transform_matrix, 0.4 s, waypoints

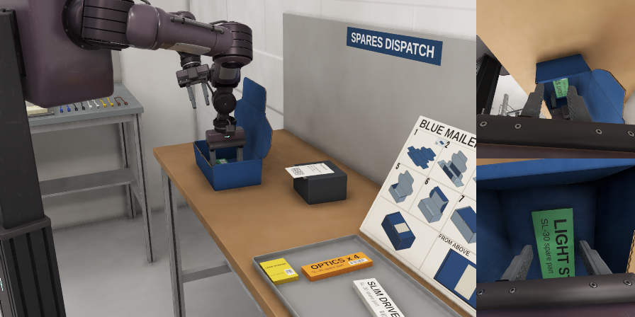R 509 -36 879, 0 0 -100, -91 41 0, 69. L 588 188 1029, -13 -46 -88, 78 -59 20, 34. Base. Camera -430 -1201 1447, 61 72 -34, 76 -65 -3
right matrix: -0.409 -0.913 0.000 0.509 -0.913 0.409 -0.002 -0.036 0.001 -0.001 -1.000 0.879; gripper: 0.069
left matrix: 0.609 0.783 -0.127 0.588 0.662 -0.590 -0.462 0.188 -0.437 0.197 -0.878 1.029; gripper: 0.034
base: 0.000 0.000 0.000

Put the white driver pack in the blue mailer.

right matrix: -0.409 -0.913 -0.002 0.499 -0.913 0.409 -0.003 -0.054 0.003 0.001 -1.000 0.961
